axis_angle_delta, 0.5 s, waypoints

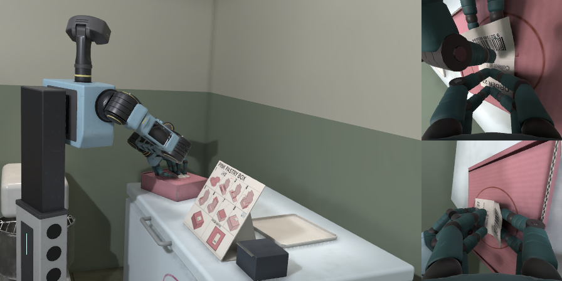R 485 -19 100, 69 -22 -69, -71 -10 -69, 20, tips 19 -16 131, 19 20 130, -19 17 130, -19 -16 131. L 552 -14 87, -6 -61 -79, 8 78 -62, 0, tips 19 2 130, 19 -8 131, -19 -7 132, -19 3 129. Base. Camera -828 -1597 612, 69 70 -17, 72 -69 6

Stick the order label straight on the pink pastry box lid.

right position: 0.0 0.0 0.2; rotation: 0.24 0.84 0.49 0.2; gripper: 1.6; thumb: 0.0 0.0 -0.1; index: 0.0 -0.4 0.1; middle: 0.0 0.3 0.1; ring: 0.0 -0.1 0.0
left position: 0.0 -0.2 -0.3; rotation: 0.18 0.32 0.93 0.1; thumb: 0.0 -0.8 -0.3; index: 0.0 1.7 -0.8; middle: 0.0 2.0 -1.0; ring: 0.0 -1.1 -0.5
base: 0.0 0.0 0.0
